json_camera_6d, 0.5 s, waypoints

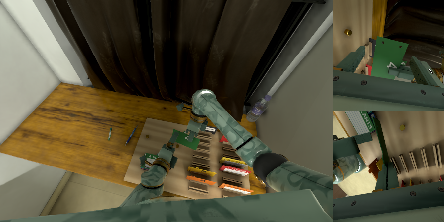R 109 124 668, -13 79 60, 39 -52 76, 1. L 34 145 666, 40 -49 78, 13 -81 -57, 96. Base. Camera 1541, 0 -60 -80
{"right": {"position": [0.109, 0.124, 0.668], "rotation": [-0.911, -0.331, 0.245, 0.393, -0.515, 0.762], "gripper": 0.001}, "left": {"position": [0.034, 0.145, 0.666], "rotation": [-0.907, -0.331, 0.260, 0.131, -0.809, -0.573], "gripper": 0.096}, "base": [0.000, 0.000, 0.000]}

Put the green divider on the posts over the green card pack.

{"right": {"position": [0.106, 0.123, 0.668], "rotation": [-0.907, -0.339, 0.249, 0.400, -0.509, 0.762], "gripper": 0.000}, "left": {"position": [0.037, 0.144, 0.664], "rotation": [-0.906, -0.338, 0.255, 0.125, -0.789, -0.601], "gripper": 0.096}, "base": [0.000, 0.000, 0.000]}
